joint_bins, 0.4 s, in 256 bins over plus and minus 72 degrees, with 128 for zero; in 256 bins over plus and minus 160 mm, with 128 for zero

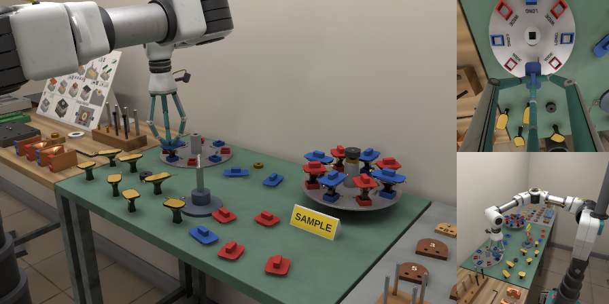R joints 97 5 -105 72 -83 77 9, 548 124 65, 4 -1 -100, -54 -84 -1, 7, tips 0 -10 199, 11 7 199, -7 4 199. Torso joints 327. Base. Camera -133 -880 496, 63 69 -36, 73 -68 -3

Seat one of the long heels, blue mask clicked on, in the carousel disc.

129 128 128 128 128 129 128 15 128 116 132 143 139 135 116 135 133 128 128 128 128
